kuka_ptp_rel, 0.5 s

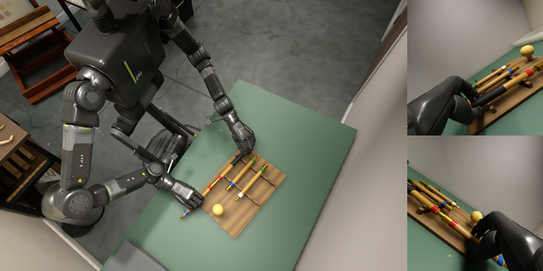R joints 25 63 -86 111 -46 -63 125, 385 -300 812, 53 -1 -85, 83 -16 53, 11, tips 14 31 124, 20 58 125, 3 55 125, -13 53 122, -28 54 109. L joints 17 17 -48 89 -2 -23 38, 479 -34 821, 36 -38 -85, -78 37 -50, 14, tips 15 -32 124, 21 -62 127, 3 -60 126, -12 -48 117, -28 -55 110. Torso joints 377. Base. Camera 607 -461 1860, -28 37 -89, 90 42 -11

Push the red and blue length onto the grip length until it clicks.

R: PTP_REL {A1 0.21, A2 -1.72, A3 0.39, A4 0.03, A5 0.99, A6 -0.83, A7 -1.82}
R: GRIP(0.0)
L: GRIP(0.0)
